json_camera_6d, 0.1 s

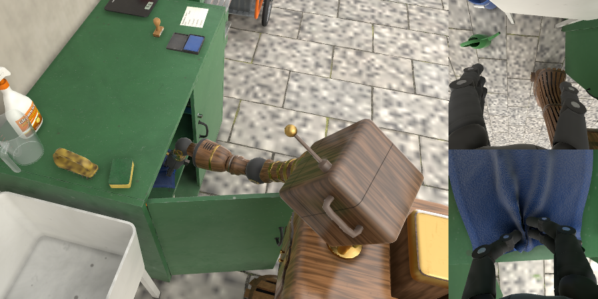R -254 89 1657, -38 43 82, 22 -82 53, 10, tips 0 -12 140, 23 14 144, 0 16 143, -23 91 138. L -201 543 808, -2 57 82, 24 -79 56, 126, tips 0 76 145, 23 -74 147, 0 -74 147, -23 -74 147. Camera 1910, 2 -57 -82
{"right": {"position": [-0.254, 0.089, 1.657], "rotation": [-0.899, -0.381, -0.218, 0.219, -0.820, 0.530], "gripper": 0.010, "thumb": [0.000, -0.012, 0.140], "index": [0.023, 0.014, 0.144], "middle": [0.000, 0.016, 0.143], "ring": [-0.023, 0.091, 0.138]}, "left": {"position": [-0.201, 0.543, 0.808], "rotation": [-0.970, -0.211, 0.120, 0.242, -0.792, 0.560], "gripper": 0.126, "thumb": [0.000, 0.076, 0.145], "index": [0.023, -0.074, 0.147], "middle": [0.000, -0.074, 0.147], "ring": [-0.023, -0.074, 0.147]}}

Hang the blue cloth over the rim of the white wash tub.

{"right": {"position": [-0.253, 0.092, 1.660], "rotation": [-0.902, -0.375, -0.214, 0.212, -0.817, 0.536], "gripper": 0.025, "thumb": [0.000, -0.024, 0.145], "index": [0.023, 0.022, 0.147], "middle": [0.000, 0.022, 0.146], "ring": [-0.023, 0.100, 0.131]}, "left": {"position": [-0.202, 0.543, 0.809], "rotation": [-0.970, -0.210, 0.121, 0.241, -0.792, 0.560], "gripper": 0.126, "thumb": [0.000, 0.076, 0.145], "index": [0.023, -0.074, 0.147], "middle": [0.000, -0.074, 0.147], "ring": [-0.023, -0.074, 0.147]}}
